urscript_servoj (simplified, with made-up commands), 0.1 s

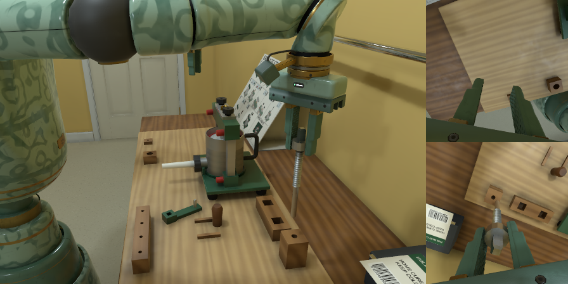R joints 100 29 -92 42 129 -112 14, 638 -332 256, 0 0 -100, -58 81 0, 27. L joints 88 49 -71 90 130 -128 -126, 524 298 265, 0 0 -100, -52 -85 0, 36. Torso joints 341. Base. Camera 412 -822 485, 14 91 -39, 99 -15 -1
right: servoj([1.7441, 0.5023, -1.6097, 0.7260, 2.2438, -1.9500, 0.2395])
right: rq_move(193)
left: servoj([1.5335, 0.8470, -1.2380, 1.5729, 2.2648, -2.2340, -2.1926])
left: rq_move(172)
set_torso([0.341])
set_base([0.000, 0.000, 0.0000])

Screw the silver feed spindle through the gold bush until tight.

right: servoj([1.8055, 0.4919, -1.6286, 0.8060, 2.3212, -2.0144, 0.0852])
right: rq_move(216)
set_base([0.000, 0.000, 0.0001])
